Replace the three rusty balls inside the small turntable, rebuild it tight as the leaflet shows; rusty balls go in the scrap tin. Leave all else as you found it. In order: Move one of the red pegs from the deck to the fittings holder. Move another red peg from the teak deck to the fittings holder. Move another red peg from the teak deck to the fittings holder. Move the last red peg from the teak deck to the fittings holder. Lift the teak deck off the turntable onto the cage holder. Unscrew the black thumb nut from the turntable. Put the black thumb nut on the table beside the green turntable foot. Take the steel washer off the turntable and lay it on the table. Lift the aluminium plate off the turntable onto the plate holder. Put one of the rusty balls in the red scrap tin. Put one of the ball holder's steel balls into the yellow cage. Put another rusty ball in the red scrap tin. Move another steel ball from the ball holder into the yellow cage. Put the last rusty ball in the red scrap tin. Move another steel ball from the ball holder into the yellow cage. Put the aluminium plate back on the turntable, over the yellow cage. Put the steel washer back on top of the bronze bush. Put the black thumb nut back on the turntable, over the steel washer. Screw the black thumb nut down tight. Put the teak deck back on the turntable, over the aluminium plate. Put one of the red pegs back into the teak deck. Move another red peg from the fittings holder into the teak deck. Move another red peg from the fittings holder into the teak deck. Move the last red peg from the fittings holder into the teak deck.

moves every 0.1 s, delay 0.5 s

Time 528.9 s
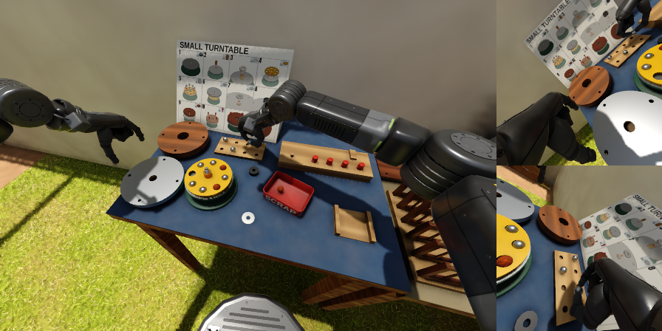C549 R496600358498600503431497572005t518531607i518560609m507543564r490541557l479540552e580555295 L411588341500600500462500407056t515502625i515405625m507457575r490459566l479461560e366548250 E506540

R456485463500498501500e467488504
R463491469
R474503478
R485514486500499500500
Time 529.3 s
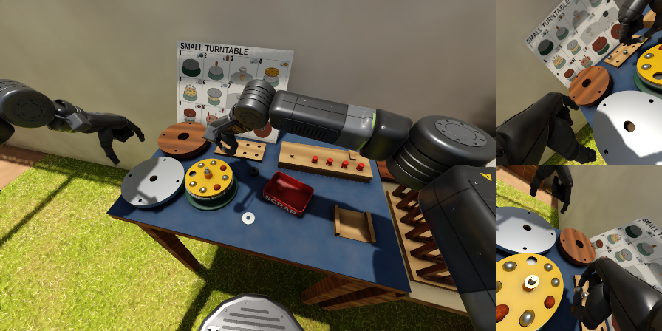C549 R477593343498600503429496570006t518531607i518560609m506544563r490542556l478541551e572550297 L411588341500600500462500407056t515502625i515405625m507457575r490459566l479461560e366548250 E506540

R494518493
R499511497
hold
hold
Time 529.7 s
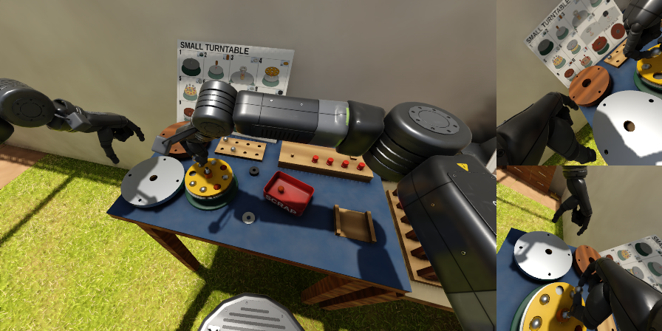C549 R461588329497600503427496568006t518531607i518560609m506545562r490543556l478542551e560546298 L411588341500600500462500407056t515502625i515405625m507457575r490459566l479461560e367548250 E506540

hold
hold
R501505499
R502511498
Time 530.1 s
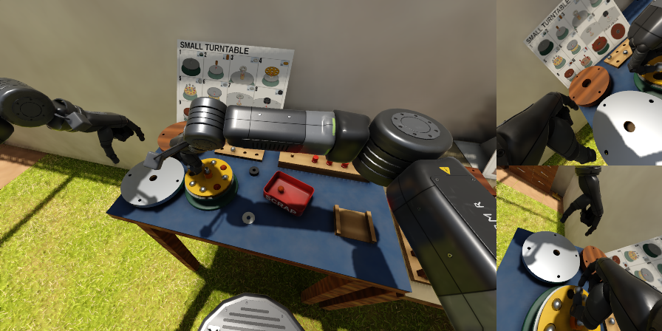C549 R458593327497600503427496568006t518531607i518560609m506545562r490543556l478542551e556548299 L411588341500600500462500407056t515502625i515405625m507457575r490459566l479461560e366548250 E506540

R502514498
R501511498
R501508499
R501507499
R501504499
hold
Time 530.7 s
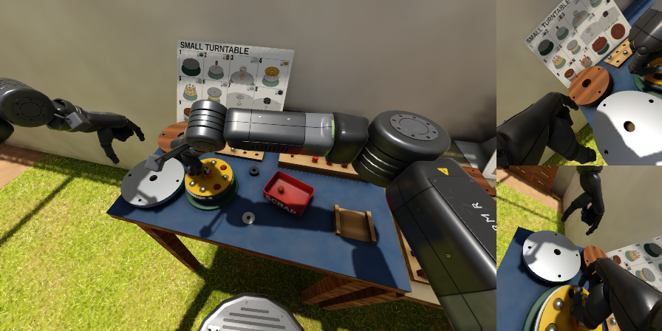C549 R458595327497600502427496568006t518531607i518560609m506545562r490543556l478542551e556550299 L411588341500600500462500407056t515502625i515405625m507457575r490459566l479461560e366548250 E506540

hold
Rt500503498i501495497
Rt500501499i500498499
Rt500499500i500501500
